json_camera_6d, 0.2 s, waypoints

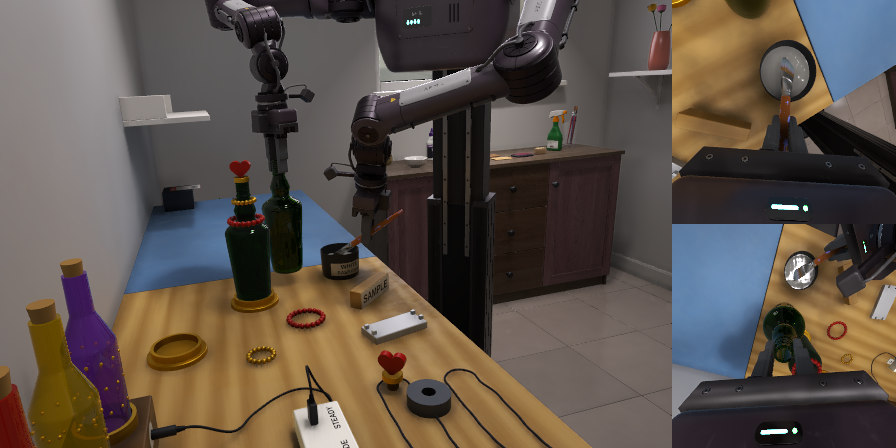R -125 -124 1066, 6 96 27, 63 18 -75, 26. L 70 27 1105, -2 88 48, 30 -46 84, 10. Base. Camera 429, -6 -96 -27
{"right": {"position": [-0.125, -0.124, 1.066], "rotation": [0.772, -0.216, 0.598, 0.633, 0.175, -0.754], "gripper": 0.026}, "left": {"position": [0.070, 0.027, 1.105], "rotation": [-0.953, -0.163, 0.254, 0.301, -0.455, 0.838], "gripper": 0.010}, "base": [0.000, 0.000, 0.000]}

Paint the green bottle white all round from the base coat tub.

{"right": {"position": [-0.125, -0.126, 1.065], "rotation": [0.769, -0.217, 0.601, 0.636, 0.175, -0.752], "gripper": 0.000}, "left": {"position": [0.076, 0.021, 1.101], "rotation": [-0.949, -0.256, 0.186, 0.288, -0.459, 0.840], "gripper": 0.000}, "base": [0.000, 0.000, 0.000]}
